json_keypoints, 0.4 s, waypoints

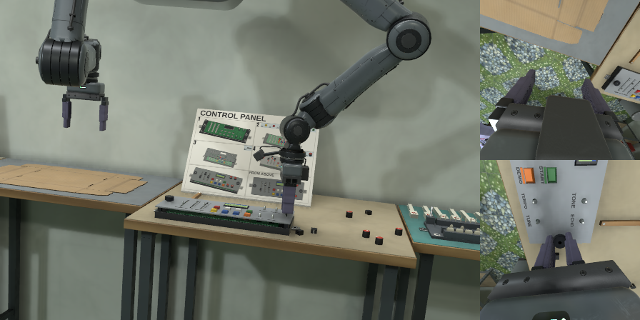R 139 -295 57, 0 0 -100, 100 5 0, 23. L 253 300 215, 0 0 -100, 0 -100 0, 94. Base. Camera -1247 -235 401, 99 5 -16, 7 -99 8
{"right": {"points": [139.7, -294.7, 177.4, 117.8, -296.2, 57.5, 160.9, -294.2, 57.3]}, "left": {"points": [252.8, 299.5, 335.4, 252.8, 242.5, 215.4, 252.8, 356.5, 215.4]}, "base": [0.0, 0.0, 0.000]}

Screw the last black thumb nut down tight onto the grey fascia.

{"right": {"points": [138.9, -295.1, 171.3, 128.4, -293.8, 51.3, 148.9, -297.0, 51.3]}, "left": {"points": [252.8, 299.6, 335.4, 252.8, 242.6, 215.4, 252.8, 356.6, 215.4]}}
